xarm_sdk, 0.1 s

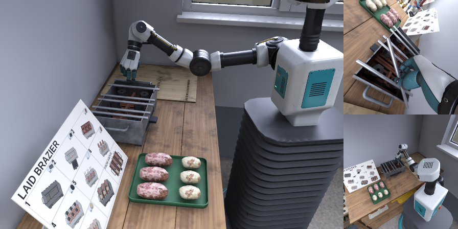R 669 -268 974, 10 -13 -99, 26 96 -10, 6, tips 19 36 124, 24 60 126, 6 53 123, -10 42 56, -22 41 51. Base. Camera 638 868 1561, -12 -82 -57, -99 12 3
arm.set_servo_cartesian([669.1, -268.3, 973.9, -174.1, 7.8, 165.4])
arm.set_gripper_position(53)
arm.move_thumb(18.8, 35.8, 124.2)
arm.move_index(24.4, 60.1, 125.9)
arm.move_middle(6.0, 53.5, 122.8)
arm.move_ring(-10.4, 42.4, 56.0)
arm.move_little(-21.9, 41.3, 51.0)
base.move(0.0, 0.0, 0.0)

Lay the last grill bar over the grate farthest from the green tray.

arm.set_servo_cartesian([674.2, -250.5, 963.2, -174.2, 7.8, 165.5])
arm.set_gripper_position(0)
arm.move_thumb(15.4, 48.7, 120.1)
arm.move_index(22.5, 50.0, 122.5)
arm.move_middle(6.1, 53.0, 123.5)
arm.move_ring(-10.7, 42.7, 55.6)
arm.move_little(-21.5, 41.3, 51.0)
base.move(0.0, -0.2, 0.0)
